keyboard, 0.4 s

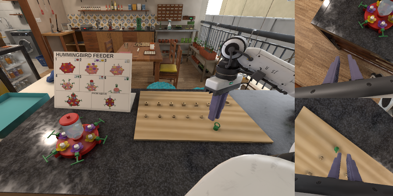R 268 347 380, 3 100 -8, -89 -1 -45, 17. L -341 325 53, -21 92 33, 84 0 55, 26. Base. Head -40 34. Camera 439, 0 56 83, 100 0 0

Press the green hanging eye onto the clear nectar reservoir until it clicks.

R> d33 f4 s4 q5
